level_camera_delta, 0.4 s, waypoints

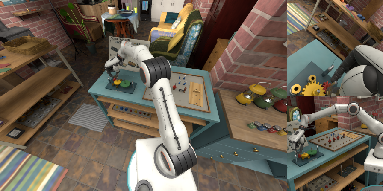R -262 563 669, -5 100 1, -99 -5 15, 3, tips 22 50 177, 23 84 178, 9 63 92, -14 60 81, -31 58 74. Base. Head -6 51. Camera 645, 0 78 62, 100 0 0

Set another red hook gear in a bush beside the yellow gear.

R500498500500500500501t500500500i500501500m500499507r500499507l501496508 E500500
